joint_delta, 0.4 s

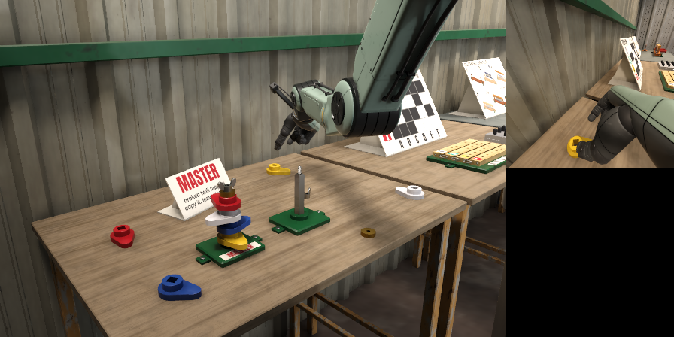R joints 17 31 61 -11 -42 65, 832 -219 106, 55 25 -80, 43 -90 2, 29, tips 19 22 148, 20 89 150, 8 52 90, -13 49 80. Torso joints 735. Base. Camera -238 414 427, 86 -42 -31, -44 -90 -3

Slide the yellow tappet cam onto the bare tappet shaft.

R500499510502491497500t499499500i499500500m500500500r500500499 T457 B500500500
